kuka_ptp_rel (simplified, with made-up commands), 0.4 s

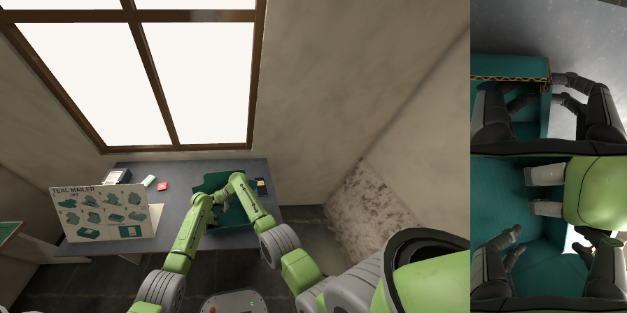R joints -14 0 52 31 58 -90 -57, 531 47 78, 3 53 -85, -4 85 53, 82, tips 18 -50 147, 18 49 146, -18 49 147, -18 -49 147. L joints -17 -12 51 46 28 -102 -39, 463 96 9, 1 6 -100, -3 100 6, 8, tips 18 7 125, 18 -17 125, -18 -18 126, -18 4 127. Torso joints 795. Base. Camera 112 -10 865, 70 -10 -70, -14 -99 0

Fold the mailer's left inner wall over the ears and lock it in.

R: PTP_REL {A1 0.32, A2 -0.03, A3 -0.41, A4 0.01, A5 -0.38, A6 0.81, A7 0.09}
R: GRIP(82.2)
L: PTP_REL {A1 0.03, A2 0.05, A3 -0.03, A4 -0.04, A5 0.01, A6 0.01, A7 -0.04}
L: GRIP(0.0)
